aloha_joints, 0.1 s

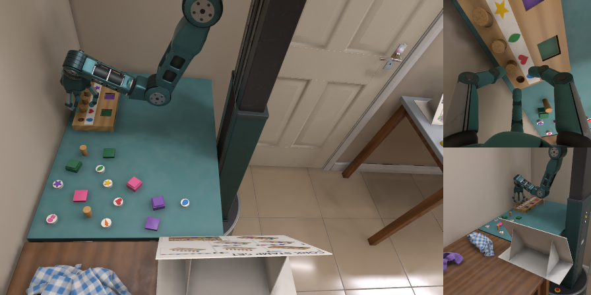R joints 1 14 100 -31 -87 -134, 493 -64 86, 0 -1 -100, -60 80 -1, 47, tips 0 -32 152, 28 16 152, -28 16 152. Torso joints 709. Base. Camera 129 788 919, -16 -62 -77, -99 5 16
[0.015, 0.245, 1.748, -0.539, -1.521, -2.338, 0.32, 0.000, -0.032, 0.152, 0.028, 0.016, 0.152, -0.028, 0.016, 0.152, 0.709, 0.000, 0.000, 0.000]

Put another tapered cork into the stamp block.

[-0.137, 0.212, 1.783, -0.578, -1.567, -2.268, 0.33, 0.000, -0.032, 0.152, 0.028, 0.016, 0.152, -0.028, 0.017, 0.152, 0.709, 0.000, 0.000, 0.000]
